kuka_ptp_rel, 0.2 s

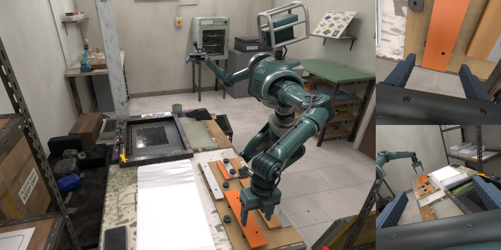R joints 45 41 -1 91 -55 88 -42, 467 -229 375, 7 99 -7, 100 -8 -5, 110. L joints 32 102 -59 61 113 -72 67, 239 742 93, 1 0 -100, -95 -31 -1, 74. Torso joints 364. Base. Camera 406 1254 701, 7 -88 -47, -100 -7 -2

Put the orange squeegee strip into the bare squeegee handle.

L: PTP_REL {A1 -0.06, A2 -3.32, A3 0.42, A4 -7.48, A5 -0.28, A6 -1.48, A7 -5.90}
